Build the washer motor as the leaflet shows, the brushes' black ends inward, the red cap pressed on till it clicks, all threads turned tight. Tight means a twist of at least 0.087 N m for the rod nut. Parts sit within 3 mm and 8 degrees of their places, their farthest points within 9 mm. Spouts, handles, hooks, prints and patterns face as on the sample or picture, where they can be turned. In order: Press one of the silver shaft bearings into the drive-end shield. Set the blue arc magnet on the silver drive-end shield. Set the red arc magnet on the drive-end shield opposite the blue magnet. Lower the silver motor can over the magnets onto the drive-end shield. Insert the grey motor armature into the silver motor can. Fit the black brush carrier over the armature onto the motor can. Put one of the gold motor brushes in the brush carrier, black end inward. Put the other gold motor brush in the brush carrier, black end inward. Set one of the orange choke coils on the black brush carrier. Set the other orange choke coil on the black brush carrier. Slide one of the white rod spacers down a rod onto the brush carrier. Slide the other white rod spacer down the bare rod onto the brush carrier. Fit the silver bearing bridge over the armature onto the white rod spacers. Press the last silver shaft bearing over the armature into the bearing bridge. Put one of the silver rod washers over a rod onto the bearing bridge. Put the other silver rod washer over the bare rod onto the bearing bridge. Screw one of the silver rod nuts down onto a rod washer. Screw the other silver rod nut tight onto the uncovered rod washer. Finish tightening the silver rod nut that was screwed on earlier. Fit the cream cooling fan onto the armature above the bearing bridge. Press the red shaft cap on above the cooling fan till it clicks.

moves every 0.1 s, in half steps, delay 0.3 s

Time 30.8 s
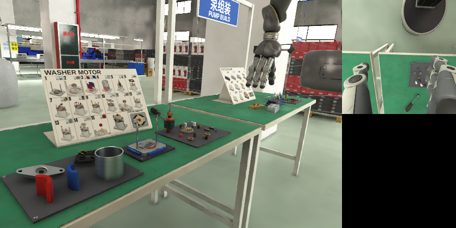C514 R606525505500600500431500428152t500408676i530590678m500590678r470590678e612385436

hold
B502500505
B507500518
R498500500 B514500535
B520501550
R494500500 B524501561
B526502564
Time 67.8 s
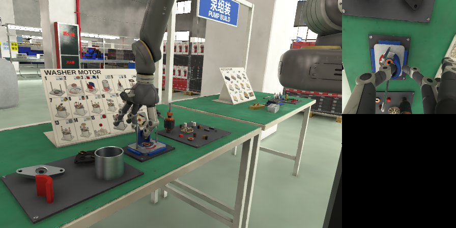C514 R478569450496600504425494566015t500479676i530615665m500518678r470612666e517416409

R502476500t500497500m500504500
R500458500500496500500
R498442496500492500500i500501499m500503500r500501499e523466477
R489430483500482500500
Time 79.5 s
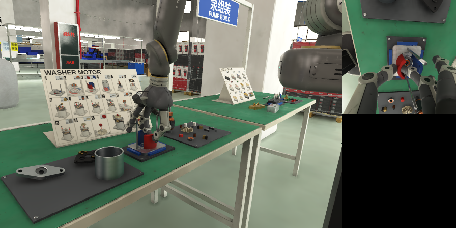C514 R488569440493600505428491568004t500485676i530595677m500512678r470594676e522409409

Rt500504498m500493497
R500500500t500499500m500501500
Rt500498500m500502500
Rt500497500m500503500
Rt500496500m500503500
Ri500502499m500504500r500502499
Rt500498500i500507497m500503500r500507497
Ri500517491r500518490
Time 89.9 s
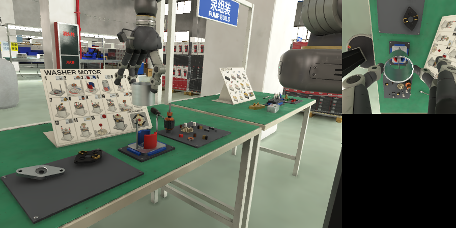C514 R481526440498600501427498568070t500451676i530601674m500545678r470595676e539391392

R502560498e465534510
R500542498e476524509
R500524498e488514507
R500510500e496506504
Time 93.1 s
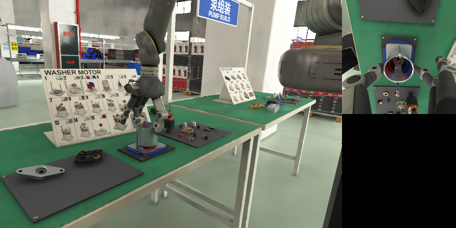C514 R483562445499600501427498568070t500451676i530601674m500545678r470595676e520410404

R500506500
hold
hold
hold
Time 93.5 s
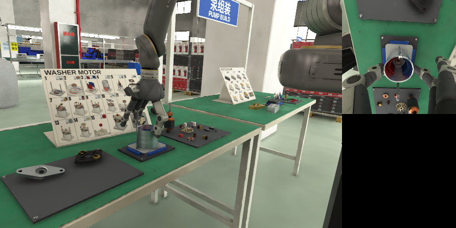C514 R483565445499600501427498568070t500451676i530601674m500545678r470595676e519412405

R500498500
hold
hold
hold
R500498500
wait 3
R500500500t500515498m500477496
R500502500t500504500m500493500
Rt500499500m500501500
Rt500498500m500502500
Rt500497500m500503500
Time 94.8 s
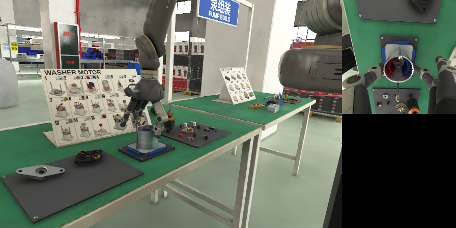C514 R483565445498600501427498568071t500451676i530601674m500545678r470595676e519412405

Rt500496500i500502499m500505500r500502499
Rt500488500i500512492m500513500r500514493
Rt500491500i500517488m500510500r500517491
Ri500517488r500521488
Rt500498500i500513490r500518488
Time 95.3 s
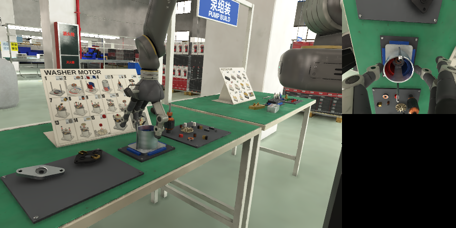C514 R483565445498600501427498568080t500447676i530602674m500550678r470595676e519412405

Ri500508494r500513490
Ri500504496
Rr500504496
Ri500502498r500504496
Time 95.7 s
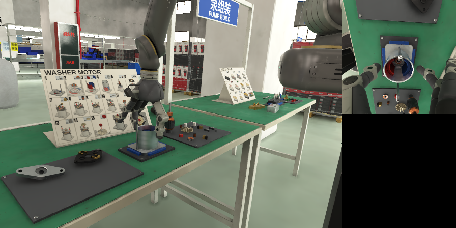C514 R483565445498600501427498568095t500439676i530621660m500558678r470620661e519412405

R500498500i500503497r500505496
R500490500i500503497r500503497
R502480502498500500500i500505496r500504496
R502476500498500498500i500503497r500501499
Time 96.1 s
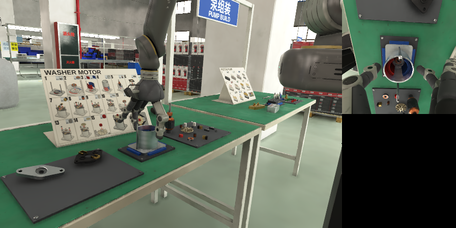C514 R483565445498600501427498568096t500439676i530620661m500558678r470621660e519412405

R500480500
R498484500i500505496
R500488500i500505496
hold
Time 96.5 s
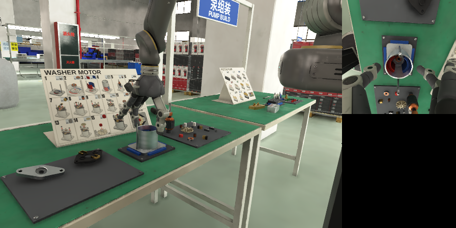C514 R483561445499600500427499568096t500439676i530621661m500558678r470625657e520410404

R500498500
hold
hold
hold
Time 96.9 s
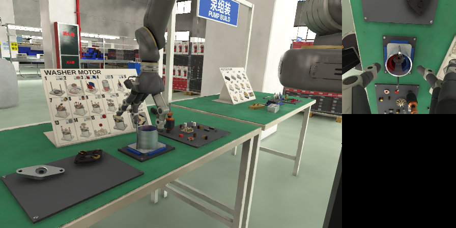C514 R483559445499600500427499568096t500439676i530624658m500558678r470625657e521408403

Rt500494501m500506501
Rt500487503m500517502
Rt500474501m500525501
Rt500475500m500526499
Rt500483499
hold
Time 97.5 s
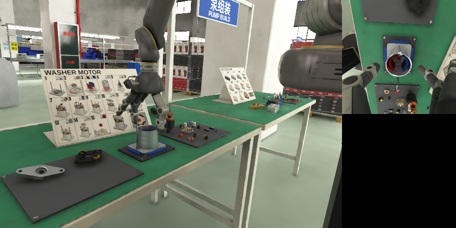C514 R483559445499600500427499568107t500435677i530625657m500564679r470625657e521408403

Rt500494498
hold
Rt500502499m500495500
R500498500t500511499m500488500
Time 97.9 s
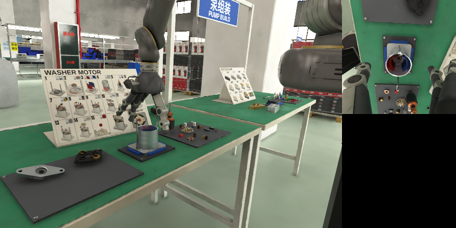C514 R483559445499600500427499568152t500411677i530625657m500590678r470625657e521408403

R500494500
R500490500t500510499m500489499
R500486500t500508500m500489500
R502480500t500507500m500489500
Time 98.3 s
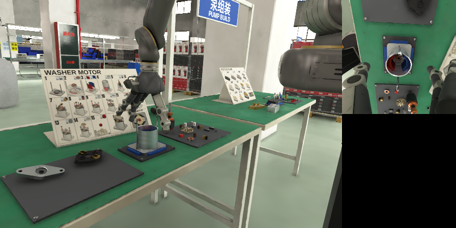C514 R483559445499600500427499568149t500413677i530625657m500585679r470625657e521408403

R502476502t500507500m500488500
R502474504t500507500m500489500
R502474506t500507500m500488500
R503476510t500507500m500488500
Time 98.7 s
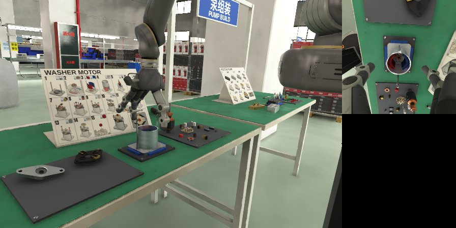C514 R483556445499600500426499568123t500424676i530625657m500571678r470625657e523406402

R505478514t500508500m500488500
R507482518t500509500m500488498
R507484520t500509499m500488492
R507486520t500509500m500488487
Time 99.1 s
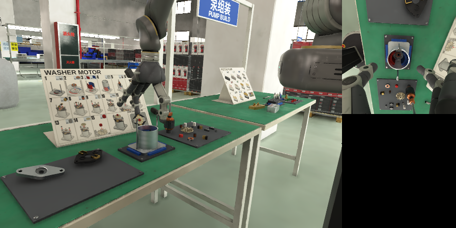C514 R484550446499600500427499568102t500431676i530625657m500557678r470625657e526403402

R509486522t500510499m500488484
R509490524t500510500m500489489
R509492524t500510498m500489494
R509492522t500512491m500490499
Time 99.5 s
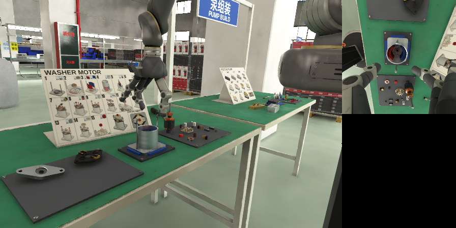C514 R485546450499600500427499568077t500440676i530625657m500541671r470625657e528401403

R511492523t500512487m500494500
R511494523t500512484m500495500
R509496524502500500500t500511489m500496500
R509498525t500509494
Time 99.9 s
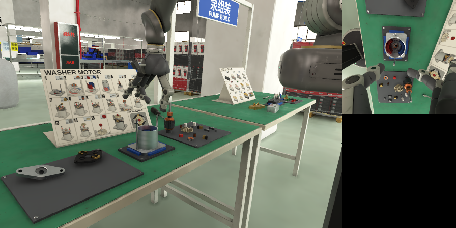C514 R487544455499600500427499568052t500452674i530625657m500528660r470625657e529400406

R511498525t500507498
R511498523t500505500
R509498524500500502500t500505501
R509498524t500503500m500498499
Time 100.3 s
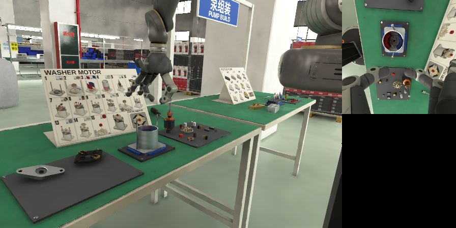C514 R489543461499600501427499568032t500467658i530625657m500522660r470625657e530400408

R511498525t500506498i500497503m500492496r500495504
R511500525t500501499i500499500m500498499r500499500
R509500524t500505498i500497502m500494497r500496503
R509500524t500501501i500502498m500505502r500503497
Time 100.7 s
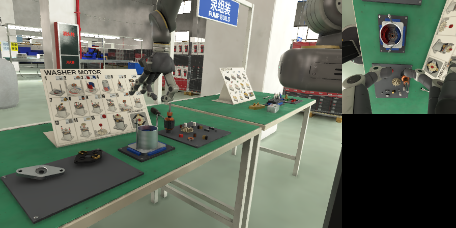C514 R492543466498600501426498568025t500472658i530625657m500521660r470625657e531400412

R509500524502500500500r500503498e496504506
R511500525t500500501e496504506
R511500523
R511502525
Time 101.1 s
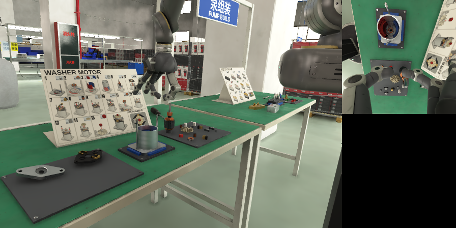C514 R494543471498600501426498568017t500476657i530622659m500516658r470621659e531400415

R509502525
R509500524
R511500523
R511502523502500502500
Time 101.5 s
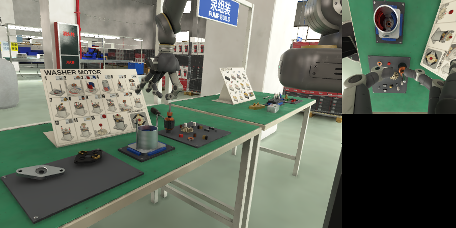C514 R496543477498600501426498568022t500476658i530625656m500521660r470625657e531401418

R511502525
R509502524
R509504524
R509504524
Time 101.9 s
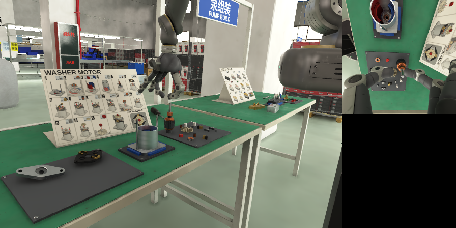C514 R499543482498600502426497568022t500476658i530625656m500522660r470625657e532402421

R509504524
R509506522
R509508518
R507508514
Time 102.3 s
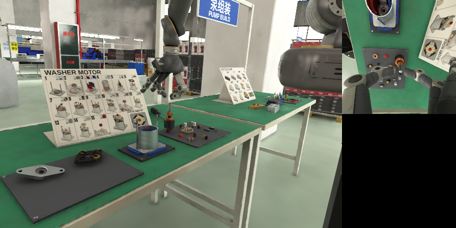C514 R501544488498600502426497568022t500476658i530625656m500522660r470625657e532403425

R505506510
R502506506
R500504502
hold
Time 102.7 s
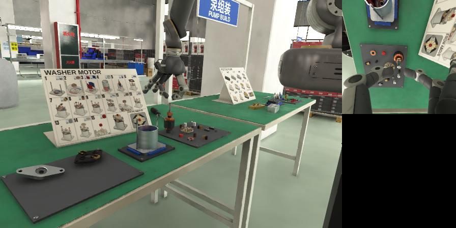C514 R503546492498600502426497568022t500476658i530625656m500522660r470625657e532405428

R500500500
hold
hold
R500506500
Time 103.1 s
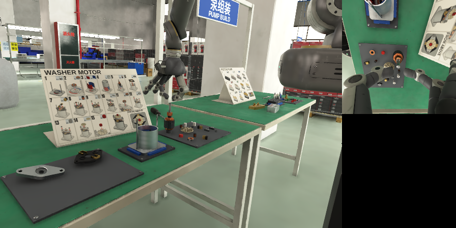C514 R503546492498600502426497568022t500476658i530625656m500522660r470625657e532405429

R500512500
R500520500500502502500
R500524500
R502526500
R500528500
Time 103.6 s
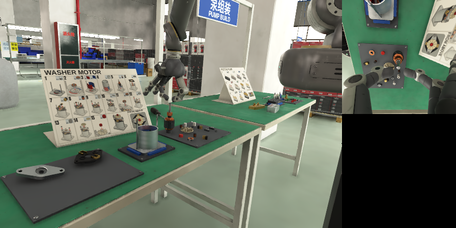C514 R503548492498600502427497568022t500476658i530625656m500522660r470625657e531406430

R500528500
R500524500
R500518500
R500514498
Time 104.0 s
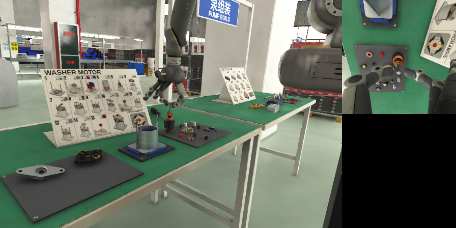C514 R503555492497600502427496568022t500476658i530625656m500522660r470625657e530409432

R500510498
R500506500
hold
hold
